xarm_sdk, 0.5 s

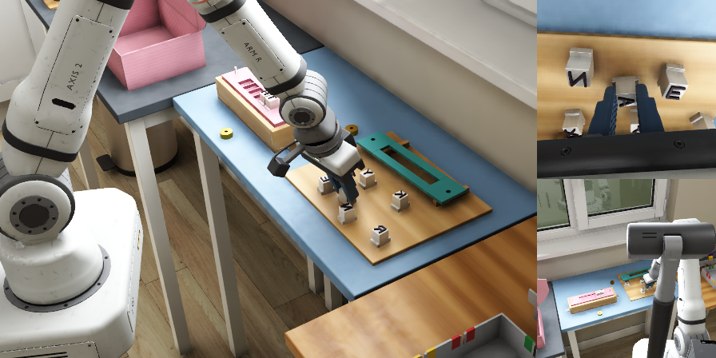R 531 144 34, 29 17 -94, -54 84 -1, 19. Camera 398 -949 877, 0 81 -59, 99 -7 -9
arm.set_servo_cartesian([531.3, 144.0, 33.7, -179.5, 19.5, -147.1])
arm.set_gripper_position(147)

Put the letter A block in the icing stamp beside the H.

arm.set_servo_cartesian([519.7, 173.0, 91.7, -179.5, 19.5, -156.6])
arm.set_gripper_position(101)
